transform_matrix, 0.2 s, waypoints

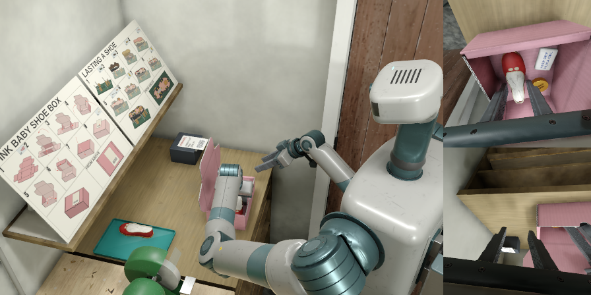R 659 -348 986, 71 15 -68, -20 98 0, 50. L 653 -194 914, 20 -38 -90, 88 47 0, 43. Base. Camera -138 740 2159, 53 -57 -63, -75 -66 -4
right matrix: -0.671 -0.198 0.714 0.659 -0.133 0.980 0.147 -0.348 -0.729 0.004 -0.684 0.986; gripper: 0.050
left matrix: -0.422 0.883 0.204 0.653 0.795 0.469 -0.384 -0.194 -0.435 0.000 -0.900 0.914; gripper: 0.043
base: 0.000 0.000 0.000

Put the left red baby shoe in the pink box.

right matrix: -0.671 -0.198 0.714 0.659 -0.133 0.980 0.146 -0.348 -0.729 0.003 -0.684 0.986
left matrix: -0.422 0.883 0.205 0.651 0.795 0.469 -0.385 -0.193 -0.436 0.000 -0.900 0.945
